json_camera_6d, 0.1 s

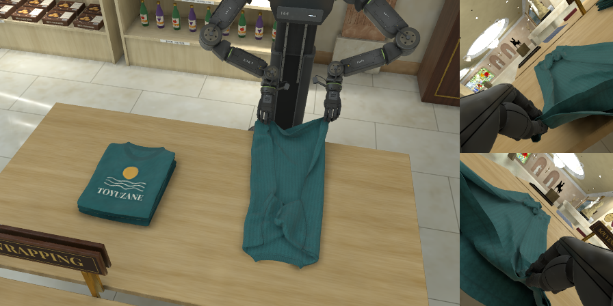R 161 -134 1812, -4 82 57, -14 56 -81, 0, tips 12 34 105, 19 42 106, 5 43 106, -10 38 102, -23 40 92. L 398 -139 1750, -5 85 52, 14 -51 85, 0, tips 13 -34 105, 18 -43 106, 4 -40 105, -11 -38 102, -23 -40 92. Base. Camera 2055, 1 -70 -71
{"right": {"position": [0.161, -0.134, 1.812], "rotation": [0.989, 0.115, -0.092, -0.141, 0.562, -0.815], "gripper": 0.000, "thumb": [0.012, 0.034, 0.105], "index": [0.019, 0.042, 0.106], "middle": [0.005, 0.043, 0.106], "ring": [-0.010, 0.038, 0.102], "little": [-0.023, 0.040, 0.092]}, "left": {"position": [0.398, -0.139, 1.750], "rotation": [-0.988, -0.117, 0.099, 0.145, -0.507, 0.850], "gripper": 0.000, "thumb": [0.013, -0.034, 0.105], "index": [0.018, -0.043, 0.106], "middle": [0.004, -0.040, 0.105], "ring": [-0.011, -0.038, 0.102], "little": [-0.023, -0.040, 0.092]}, "base": [0.000, 0.000, 0.000]}

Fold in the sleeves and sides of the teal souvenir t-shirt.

{"right": {"position": [0.163, -0.142, 1.819], "rotation": [0.989, 0.114, -0.093, -0.137, 0.489, -0.861], "gripper": 0.000, "thumb": [0.018, 0.072, 0.083], "index": [0.015, 0.021, 0.094], "middle": [0.004, 0.031, 0.099], "ring": [-0.010, 0.039, 0.102], "little": [-0.023, 0.041, 0.092]}, "left": {"position": [0.397, -0.139, 1.752], "rotation": [-0.992, -0.099, 0.079, 0.116, -0.449, 0.886], "gripper": 0.000, "thumb": [0.018, -0.071, 0.083], "index": [0.015, -0.020, 0.094], "middle": [0.004, -0.029, 0.100], "ring": [-0.011, -0.038, 0.102], "little": [-0.023, -0.040, 0.092]}, "base": [0.000, 0.000, 0.000]}
